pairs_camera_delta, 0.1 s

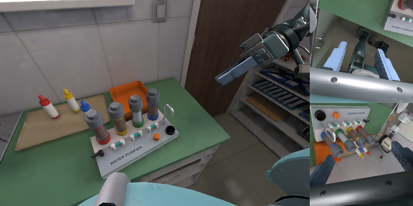R 182 -66 355, -74 55 39, -35 18 -92, 110. L -336 41 191, 1 73 69, 85 -36 37, 56. Base. Camera 1363, 0 -73 -68

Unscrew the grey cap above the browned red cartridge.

R: position x=-32 y=-2 z=+4 rotation rx=-14.1 ry=+3.2 rz=+5.0 | L: position x=+0 y=+0 z=+0 | base forward=+0 left=+0 turn_left=+0.0
